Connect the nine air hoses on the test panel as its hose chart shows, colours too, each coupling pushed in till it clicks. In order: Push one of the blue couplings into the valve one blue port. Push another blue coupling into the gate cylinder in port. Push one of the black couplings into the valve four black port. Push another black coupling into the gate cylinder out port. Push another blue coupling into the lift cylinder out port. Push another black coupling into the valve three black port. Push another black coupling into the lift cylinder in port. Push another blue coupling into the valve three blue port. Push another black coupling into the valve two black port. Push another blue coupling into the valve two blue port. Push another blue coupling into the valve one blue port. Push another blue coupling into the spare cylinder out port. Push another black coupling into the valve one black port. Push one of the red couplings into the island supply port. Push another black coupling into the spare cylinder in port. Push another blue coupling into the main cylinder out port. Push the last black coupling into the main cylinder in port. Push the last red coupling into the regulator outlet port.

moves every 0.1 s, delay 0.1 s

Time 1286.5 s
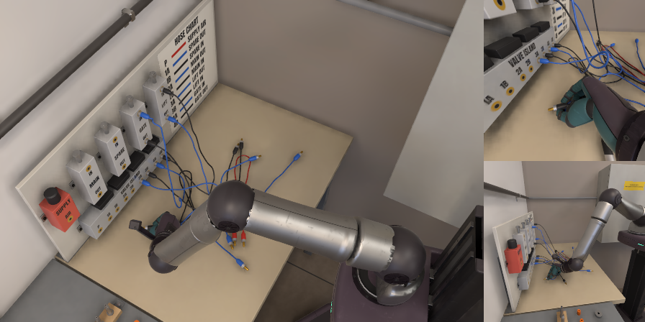C553 R436815425445578530548500588006t515532624i515561625m506543574r490540565l479539559e498702375

Rt500503499i500498499m500500497r500500497l501501497
Rt499502500i500499500m500500497r500500497
Rm500500497
Rt499501500i500499500r500501499l500501499
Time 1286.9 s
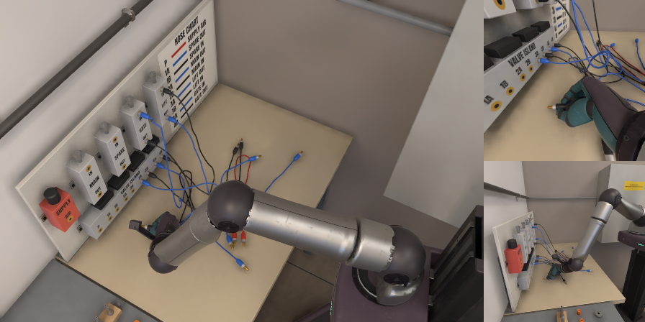C553 R436815425445578530548500588004t516533624i516560625m507543570r490540561l479540555e498702375

R501500501
Ri500499500m500500501r500500501l500500501
Rt499500500i500501500r500500502l500499502
Rm500500502
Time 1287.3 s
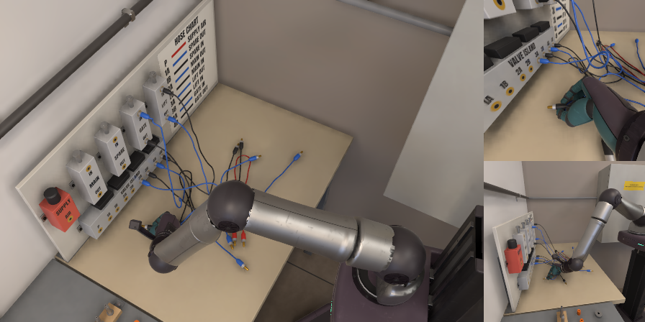C553 R436815425445578530548500588004t516533624i516560625m507543569r490541561l479540555e498702375

R501500501500499500500t499501500i500499500m500500502r500500502l500500502
R500500502500492500500t499503499i500496499m499500500r499500500l501500500
R499500503500483500500t500504499m500500499r500500499l500500499
R498500504500483500500t500505499i501496499m500501498r500500498l500500498
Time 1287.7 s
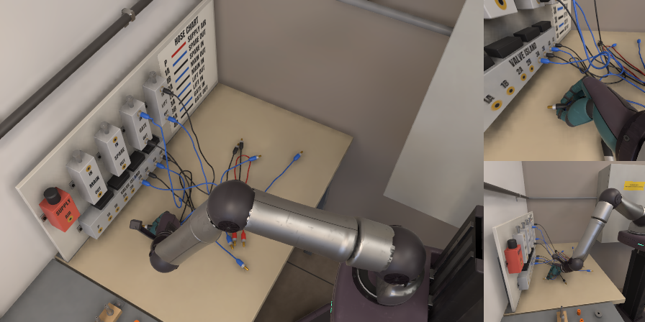C553 R436815425444578528545500589004t516533624i516560625m506543570r490541563l479540557e498701375

R498501503500488500500i501496499m500500498r500501497
Rt500503499i501497499m500500498l500501498
Rt499504499i500496499m500500498
hold
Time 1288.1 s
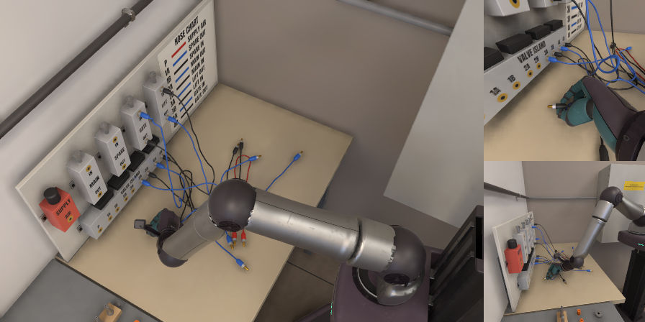C553 R435815426441578521533500594003t516534624i516560625m506544568r490542560l478540554e498700375

hold
Rt500504499m500500499
hold
hold
hold
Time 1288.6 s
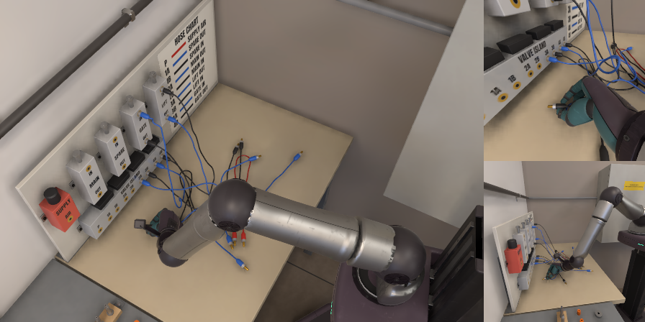C553 R435815426440578521533500594003t516534624i516560625m507544566r490542559l478541554e498700375

hold
R501499500
hold
hold
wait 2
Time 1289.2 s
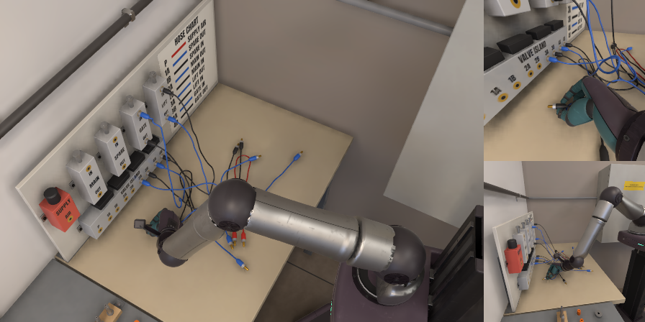C553 R435815426441578521533500594003t516534624i516560625m507544566r490542559l478541554e498700375

Rt500502500i501498500
R501500501t500501500i500499500
Rt500498500i500502500
Rt500496500i499504500
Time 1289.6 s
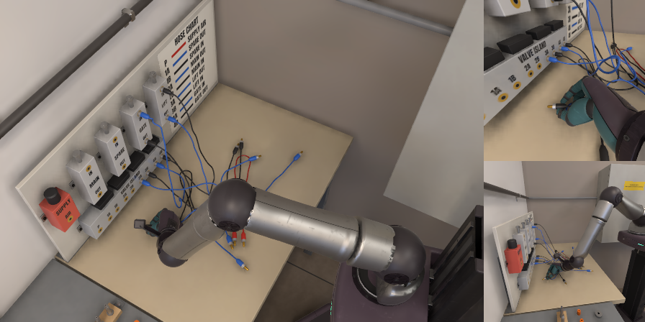C553 R435815426441578521533500594004t516534624i516561626m507544566r490542559l478541554e498700375

hold
R501500500
hold
Rt500499500
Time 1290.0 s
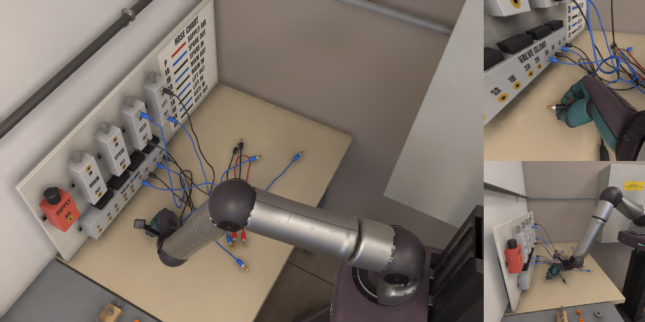C553 R435815426441578521533500594008t516531624i516563625m507544566r490542559l478541554e498700375

R501500501500498500500i500503500
R502500502500494500500
R502499503500489501500i499503500
R501499504501484502500
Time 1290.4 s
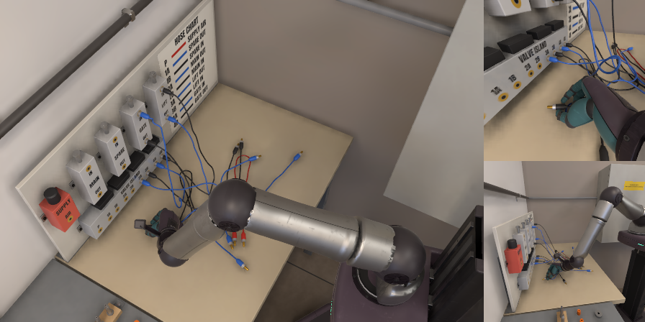C553 R435815426440578520531500595009t516530624i516564625m507544566r490542559l478541554e498700375

R500499504501482502500
R497500503500484501500m500500501
R497500502500488500500i500499500r500500501l500500501
Rt499499500i500499500m500500502r500500502l500500502
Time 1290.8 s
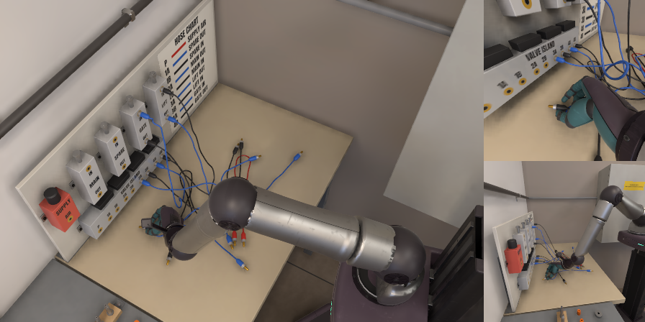C553 R434815427437577510515499599010t516530624i515566625m507544566r490542559l478541554e499699375

R499500501m500500502
Rm500500502
Rr500499501l501499501
Rm500500501
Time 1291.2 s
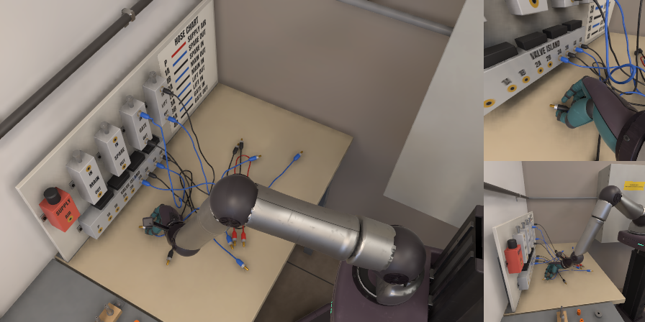C553 R433815427436577506509499600010t516529624i515565625m507544569r490542561l478541556e499698376

hold
Rt499503500i500496500m499500505r500499504l500499503
R500501499499498500500
Ri500496500
R501502499500498500500t499503500i500495500
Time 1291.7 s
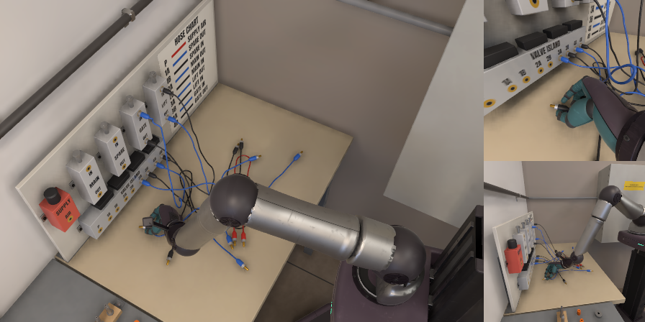C553 R433815427436577506509500600007t516531624i515563625m506543573r490540565l478539559e499698377

hold
R501502499500499500500t499503500i500495500
Rt499504500i501494500
Rt499501500i500497499
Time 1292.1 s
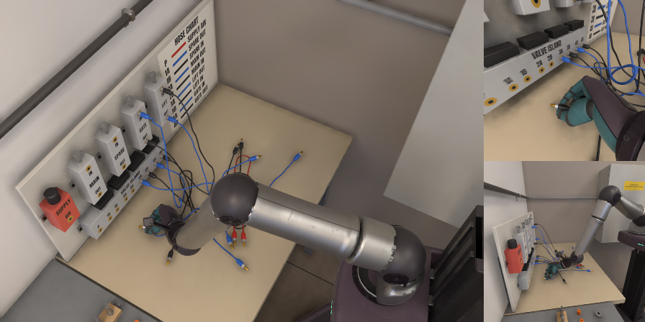C553 R433815427436577505507499600004t516533624i516559626m506544574r490540566l478539559e499698377

Rt500504499i501495498m500500498r500501498l501501498
Rm501500497r500500497
Rt499506498i501493498r500500497l501500497
Rm500500497r500500497l500500498
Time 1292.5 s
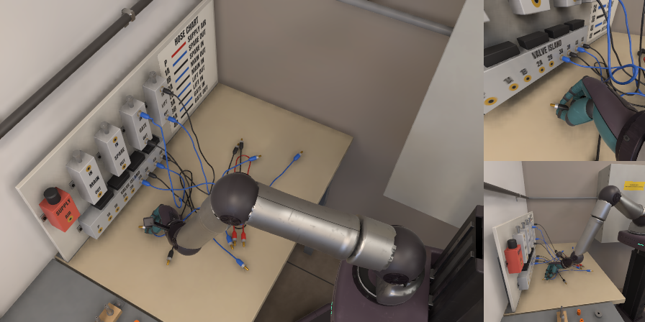C553 R433815426436577504506500600003t516533624i516558626m506544572r490541564l479540558e499698377

hold
Rt499506499m500500497r500501498l500501498
hold
hold
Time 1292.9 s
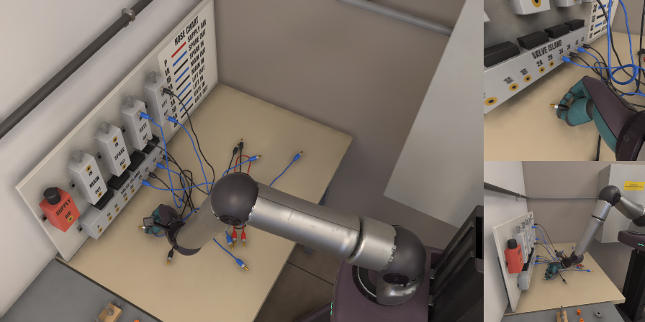C553 R433815426436577504506500600003t516533624i516558626m506544569r490541561l479540556e499698377

hold
hold
hold
hold
